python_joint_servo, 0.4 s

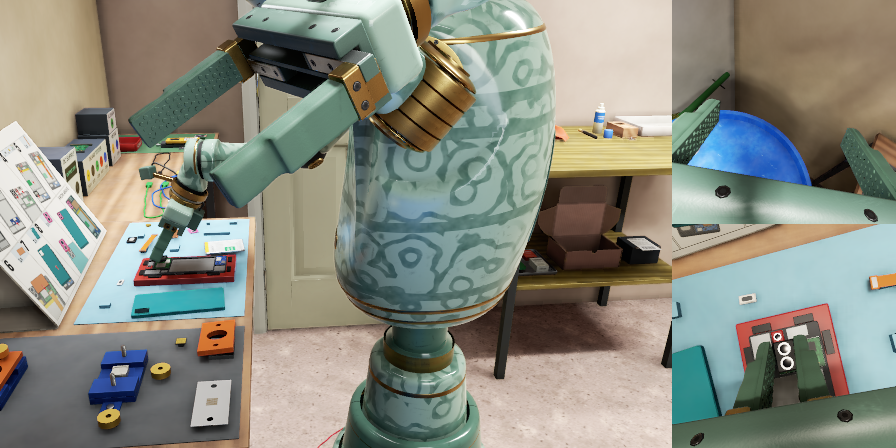R joints 41 28 -57 105 54 -98 -101, 501 -119 49, 48 7 -87, 15 -99 0, 19. L joints 133 11 67 133 66 123 -154, 203 610 451, 70 52 -50, 61 -79 2, 110. Torso joints 390. Base. Camera 113 918 531, 4 -93 -37, -100 -4 1
right.servo_j([0.721, 0.495, -0.999, 1.833, 0.937, -1.707, -1.758])
right.gripper.move(0.019)
left.servo_j([2.315, 0.187, 1.164, 2.320, 1.155, 2.140, -2.686])
left.gripper.move(0.110)
torso.move(0.390)
base.move(0.000, 0.000, 0.000)

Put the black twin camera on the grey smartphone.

right.servo_j([0.740, 0.422, -1.027, 1.763, 0.898, -1.691, -1.759])
right.gripper.move(0.013)
left.servo_j([2.316, 0.187, 1.164, 2.320, 1.154, 2.140, -2.687])
